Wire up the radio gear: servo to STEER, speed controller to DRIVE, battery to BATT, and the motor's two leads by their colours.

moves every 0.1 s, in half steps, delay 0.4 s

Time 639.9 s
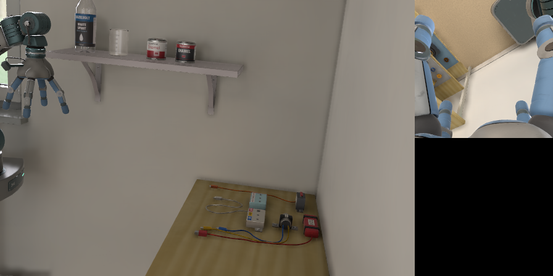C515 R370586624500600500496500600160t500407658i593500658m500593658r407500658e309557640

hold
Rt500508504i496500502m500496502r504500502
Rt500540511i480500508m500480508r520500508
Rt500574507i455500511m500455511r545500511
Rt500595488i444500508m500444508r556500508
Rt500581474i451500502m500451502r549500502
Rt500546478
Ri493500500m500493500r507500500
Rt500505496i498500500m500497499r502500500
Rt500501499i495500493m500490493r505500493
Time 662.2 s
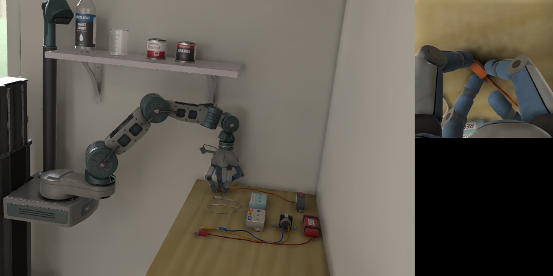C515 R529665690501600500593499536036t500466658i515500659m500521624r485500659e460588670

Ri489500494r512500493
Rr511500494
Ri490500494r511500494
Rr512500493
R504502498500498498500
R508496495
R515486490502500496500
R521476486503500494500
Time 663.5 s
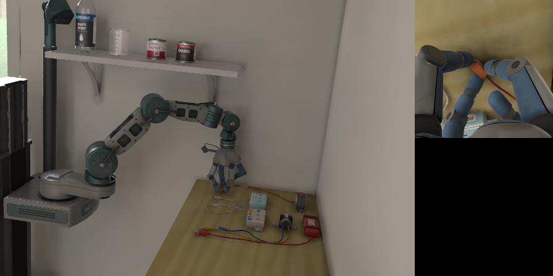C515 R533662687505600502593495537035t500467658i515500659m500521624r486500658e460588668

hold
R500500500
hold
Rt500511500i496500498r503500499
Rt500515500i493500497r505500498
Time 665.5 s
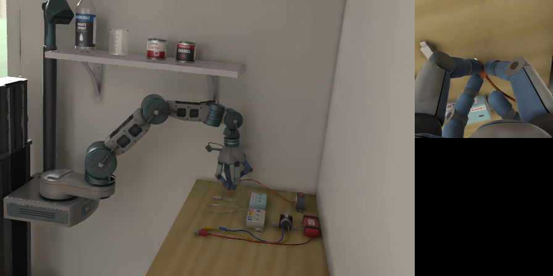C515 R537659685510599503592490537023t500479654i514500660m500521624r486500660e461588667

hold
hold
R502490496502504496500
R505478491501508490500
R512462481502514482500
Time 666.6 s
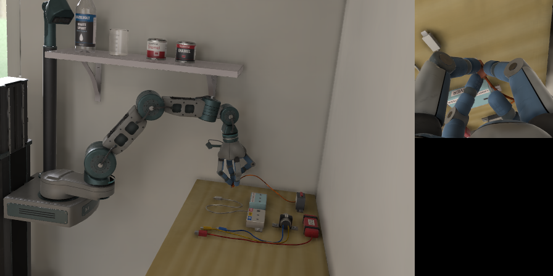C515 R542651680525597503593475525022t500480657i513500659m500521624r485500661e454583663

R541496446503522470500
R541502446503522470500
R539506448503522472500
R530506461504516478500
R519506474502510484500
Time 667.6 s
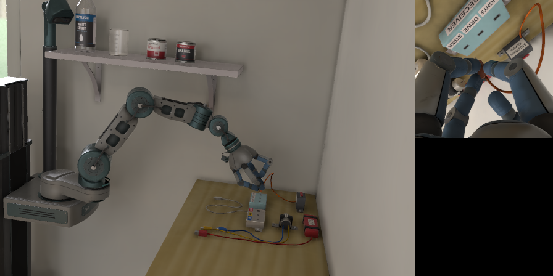C515 R561647655566575492574434491022t500480657i513500659m500521624r485500661e449581654

R502514502498506496500
R504528502495512494500
R502532504496510496500
R500524500496506498500
R500518500498504498500
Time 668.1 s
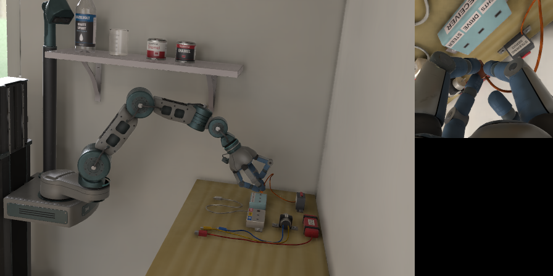C515 R561648655567574489573432490022t500480657i513500659m500521624r485500661e449581655

R500514502
R500512502
R500508498500500502500
R498506500503500514500
R498504500507500525500t500501500i496500498r506500496
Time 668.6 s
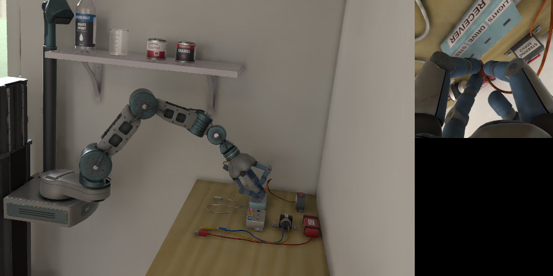C515 R562654655567572484571431488022t500480657i513500659m500521624r485500661e451583658

R498504500507502533500i494500496r507500496
R496506500507502531500i492500495r509500495
R496508500504500522500i489500494r513500493
R498508498i486500492r516500492
R500508498i483500491r518500490
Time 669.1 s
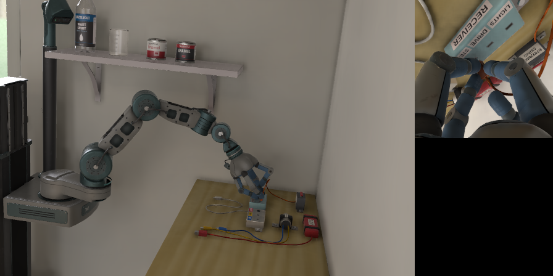C515 R561655655556581486580442486021t500481657i514500659m500521624r485500660e455585659

hold
hold
hold
hold
hold
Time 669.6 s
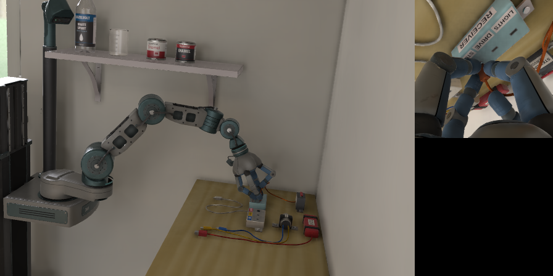C515 R561656656549586487585450485021t500481657i513500658m500521624r486500659e459587660

R500504500
hold
hold
hold
hold
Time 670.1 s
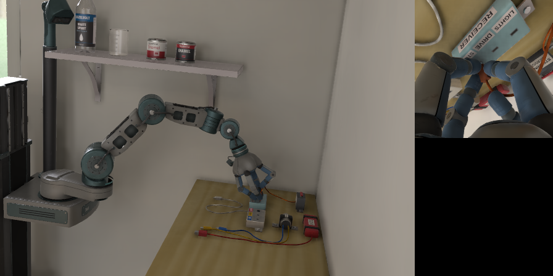C515 R561656656549586487585450485021t500481657i513500658m500521624r486500659e459587660

hold
hold
hold
hold
hold
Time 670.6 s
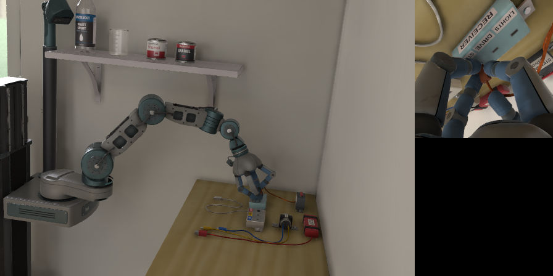C515 R561656656548587487585450485021t500481657i513500659m500521624r486500659e459587660

hold
hold
hold
hold
R500502500
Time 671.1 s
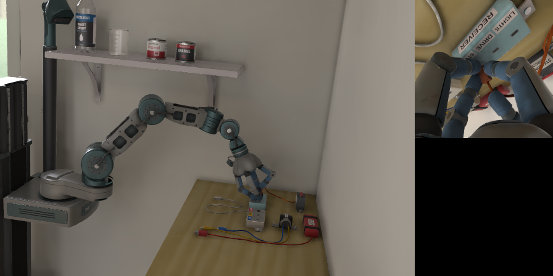C515 R561657656548587487585450485021t500481657i513500659m500521624r486500659e459587659

R500504500
R500508500
R500512500
R500514500
R500516500i495500499r506500498
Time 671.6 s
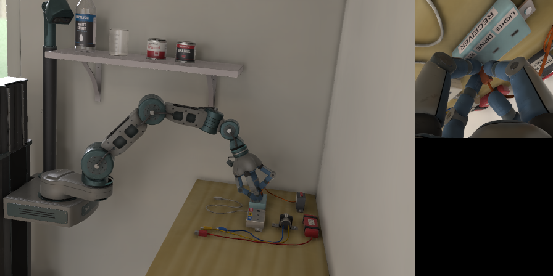C515 R561657656548587487585450485021t500481657i513500659m500521624r486500659e459587659

R500516500t500498500i492500497r510500496
R500518500t500496501i489500496r515500494
Rt500493502i485500493r516500492
Rt500491504i484500492r518500491
Rt500489505i482500490r518500490
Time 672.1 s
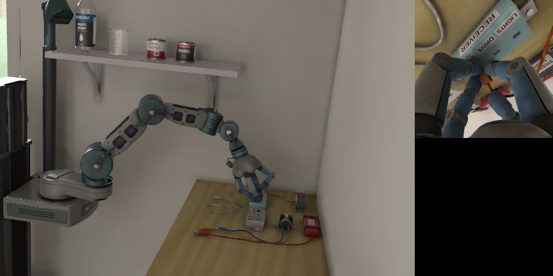C515 R561658656549586487585449485018t500484656i514500659m500521624r485500660e459587659

hold
R500516502
hold
hold
hold
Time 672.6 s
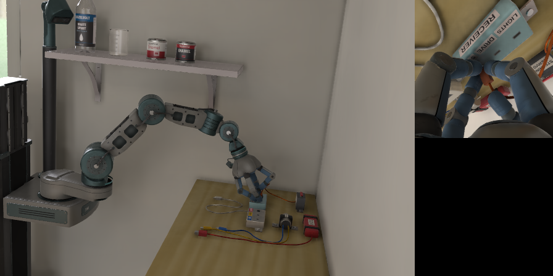C515 R561658656549586487585449484019t500483655i513500659m500521624r486500660e459587659

R500512502t500497502i493500497r508500496
R500508502t500496502i490500495r511500494
Rt500494503i486500492r515500492
Rt500492504i484500491r518500490
Rt500491504i482500490
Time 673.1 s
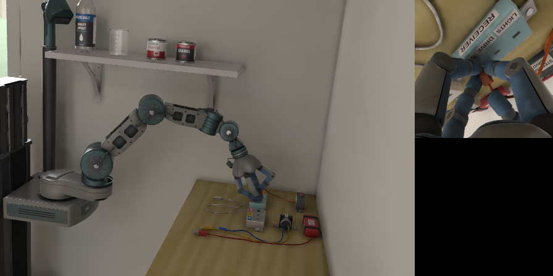C515 R561658656549586487585449484019t500483656i514500660m500521624r486500659e459587659

Rt500490504
R498510502
R498510500
hold
hold
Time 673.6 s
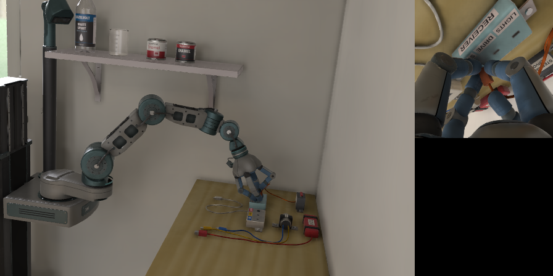C515 R561658656549586487585449484020t500482657i514500659m500521624r486500659e459587659

hold
hold
hold
hold
hold
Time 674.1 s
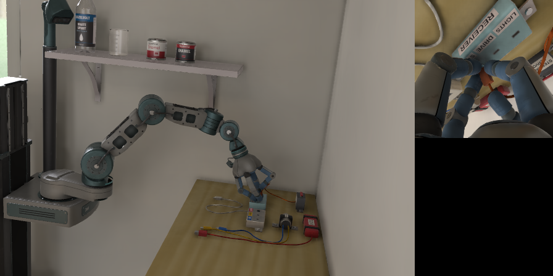C515 R561657656549586487585449484020t500482657i514500659m500521624r487500659e459587659

hold
hold
hold
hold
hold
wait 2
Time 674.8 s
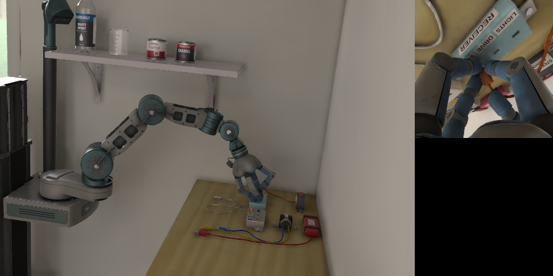C515 R561658656549586487585449484020t500482657i514500659m500521624r487500659e459587659

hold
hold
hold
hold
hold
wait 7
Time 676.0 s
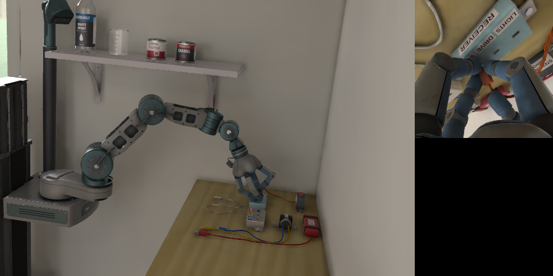C515 R561658656549586487585449484019t500482657i514500659m500521624r487500659e459587659

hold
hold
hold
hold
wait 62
Rt500499500i495500498r506500497
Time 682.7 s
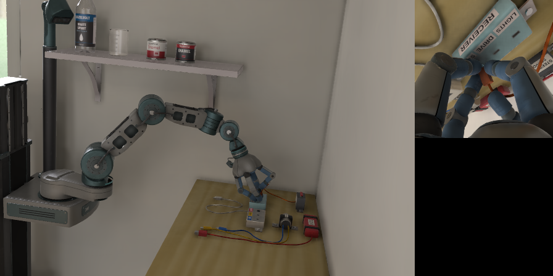C515 R561658656549586487585450484020t500482657i514500659m500521624r487500659e459587659

Rt500498500i487500493r513500493
Rt500497500i486500492
Rt500495501r512500494
Rt500493502
Rt500492504r511500494
Rt500492505
hold
Rt500499501
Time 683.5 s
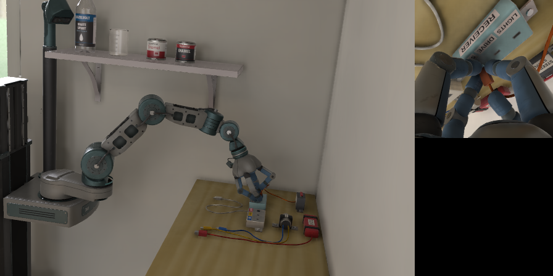C515 R561658656549586487585450485019t500482655i515500659m500521624r487500658e459587659

Rt500498501
Rt500496501
Rt500494502i487500493
Rt500492502i491500496r510500495
Rt500490503i482500490r517500490
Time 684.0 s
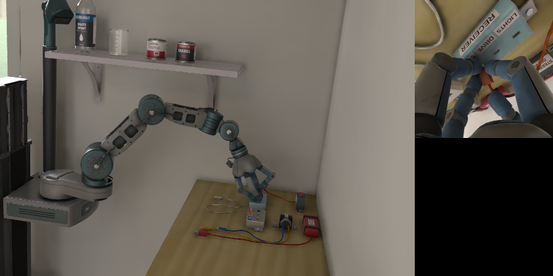C515 R560658656549586487585450484018t500483656i515500659m500521624r487500658e459587659

Rt500489504
Rt500488505
Rt500488506r516500491
hold
Rt500488506
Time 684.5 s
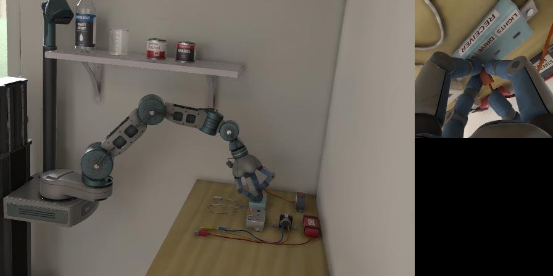C515 R561658656549586487585450484020t500482655i515500659m500521624r487500658e459587659

hold
hold
hold
R496502502
R489488509
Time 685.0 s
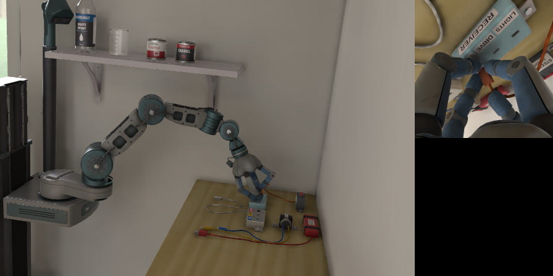C515 R561657656549586487585449484021t500481658i515500659m500521624r487500658e459587659

R473476527501498512500
R456472547504494522500t500506496
R447478556507492527500t500512493
R443486554507492529500t500509495
R441498556507492531500t500502499
R442506558505492534500
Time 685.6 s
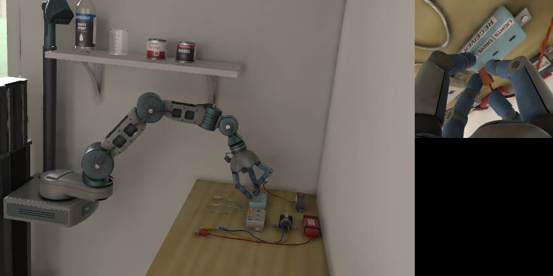C515 R555653661542590489589457486029t500473661i515500659m500521624r487500658e457585662

R442512558505492534500
R445520558507492531500
R447532552507494525500
R452540545506496520500
R467538531503498512500
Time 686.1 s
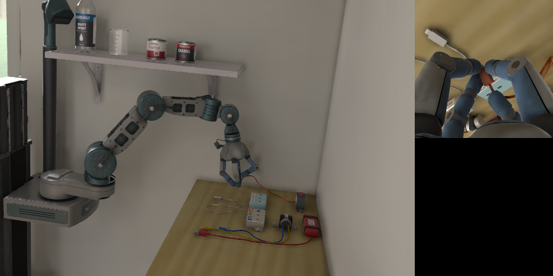C515 R539653676516599496598483491020t500482656i515500659m500521624r487500658e458585667

R483532516
R494522505
R498514502
R504510500
R506508499
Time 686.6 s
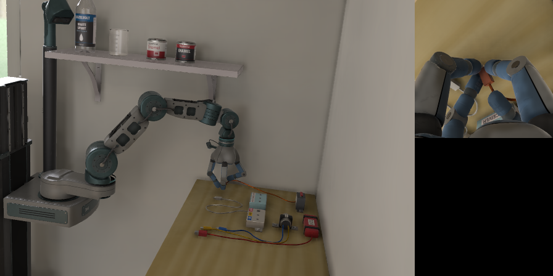C515 R529662685502600500600498494020t500482656i515500659m500521624r487500658e458586669

R506504499
hold
hold
hold
Rt500486501i508500500r492500500
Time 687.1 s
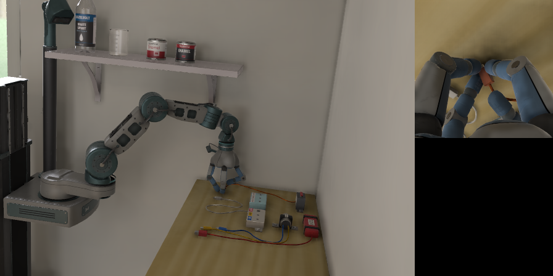C515 R529665685502600500600498494020t500482656i515500659m500521624r487500658e459587669

hold
Ri508500500r492500500
Rt500496500r492500500
Ri501500499r496500500
Ri499500499r499500500
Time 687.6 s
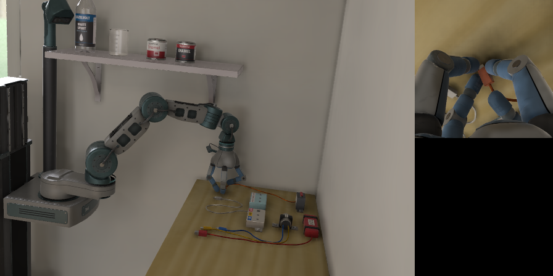C515 R530665686502600500600498494030t500471657i519500659m500521624r483500657e459587669

hold
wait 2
R502496498500508500500
R504494498500518502500
R504496498500520502500
R502502498500516500500e504506496
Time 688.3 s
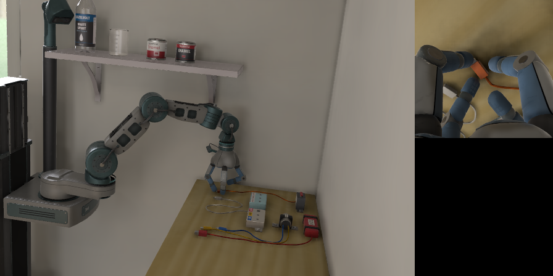C515 R530665686502600500600498494034t500467657i522500658m500521624r478500657e459587669

R500506498500510500500
R500508498
R500508502
R498506502
hold
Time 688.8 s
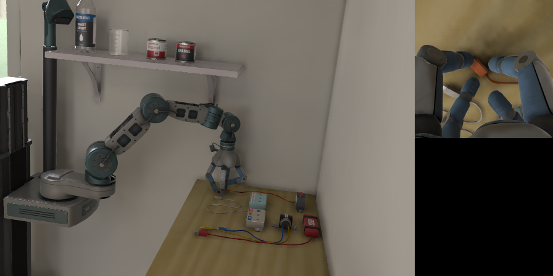C515 R530665685501600500598499480034t500467657i522500658m500521624r478500657e460588668

hold
Rt500500501i492500500r508500500
hold
Ri494500501r506500501
Ri496500500r503500500
Rt500498500r502500500
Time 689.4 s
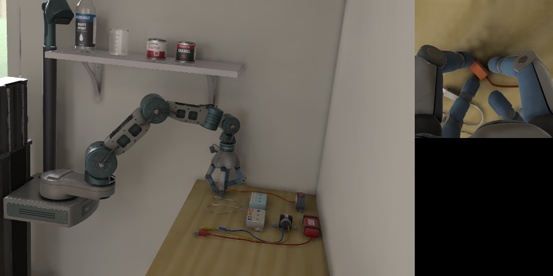C515 R530666685501600500598499480034t500467657i522500658m500521624r478500658e460588668

Rt500499500
hold
hold
Rt500501499
hold
hold
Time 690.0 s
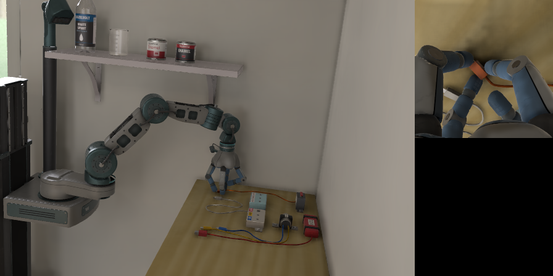C515 R530665685501600500598499480034t500468657i515500659m500521624r484500659e460588668

R504500498500500498500
R508494495
R515484490497500494500
R523476488497500492500i496500499
R527476485497500492500i495500499
R528480483499500492500
R523486488499500492500r503500499
R515492492i496500499
R508496497
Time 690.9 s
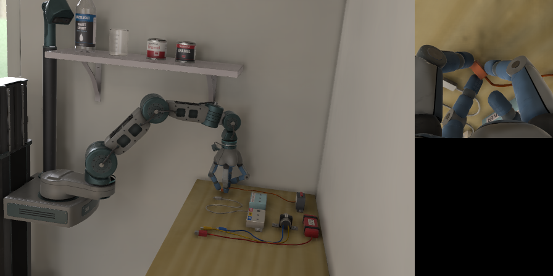C515 R535661683506600499598494480034t500468657i514500659m500521624r484500659e460588669

R502500498
hold
hold
Rt500511500
Rt500514500
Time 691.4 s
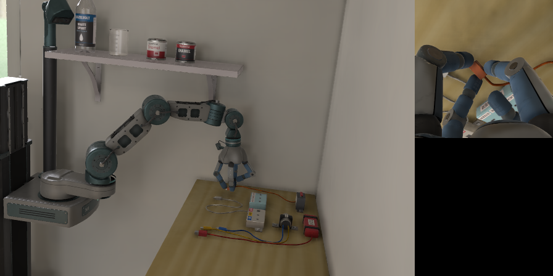C515 R538659681509600498597490480034t500468657i513500659m500521624r483500659e461589669

hold
Rt500513500
Rt500513499
Rt500503500
Rt500496499
hold
